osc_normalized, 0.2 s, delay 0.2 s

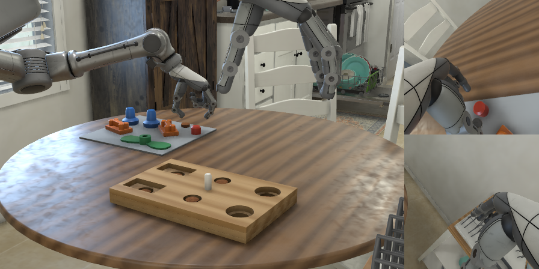R 562 -411 329, -1 0 -100, 87 -50 -1, 104, tips 9 -10 133, 25 112 135, 7 113 135, -11 113 131. L 761 410 58, 0 -1 -100, -88 47 0, 35, tips 14 -15 125, 16 -86 127, 7 -47 80, -11 -43 71. Base. Camera 242 -993 470, 34 89 -30, 93 -36 -1

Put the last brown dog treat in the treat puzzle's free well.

[0.000, 0.002, 0.001, 0.000, 0.000, 0.000, -1.00, 0.000, 0.000, 0.000, 0.000, 0.000, 0.000, 0.000, 0.000, 0.000, 0.000, 0.000, 0.000, 0.004, 0.152, -0.048, 0.000, 0.000, 0.000, 0.32, 0.000, 0.000, 0.000, 0.000, 0.000, 0.000, 0.000, 0.000, 0.000, 0.000, 0.000, 0.000, 0.000, 0.000, 0.000]
